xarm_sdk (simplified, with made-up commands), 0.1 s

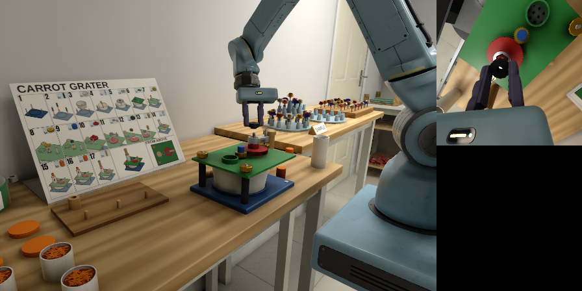R 440 73 175, -31 28 -91, 66 75 1, 26. Camera -3 691 328, 64 -72 -28, -75 -67 2
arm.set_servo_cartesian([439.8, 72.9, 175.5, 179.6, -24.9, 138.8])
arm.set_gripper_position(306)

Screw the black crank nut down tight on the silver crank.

arm.set_servo_cartesian([435.9, 73.8, 172.4, 179.9, -25.3, 138.2])
arm.set_gripper_position(192)
